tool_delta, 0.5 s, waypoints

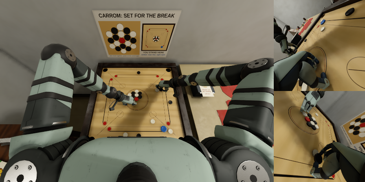R 184 659 357, 0 100 0, -88 0 47, 14, tips 14 20 90, 14 58 91, 6 36 55, -8 34 50. L -54 684 244, 0 100 0, -100 0 0, 20, tips 13 -16 91, 14 -62 91, 6 -36 60, -8 -34 54. Base. Head 0 62. Camera 683, 0 88 47, 100 0 0

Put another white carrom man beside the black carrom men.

R553535500500500465486t500504499i500496499m500501499r500501499 L491500492500500500499t500500500i500500500m500500501r500500501 B500500500
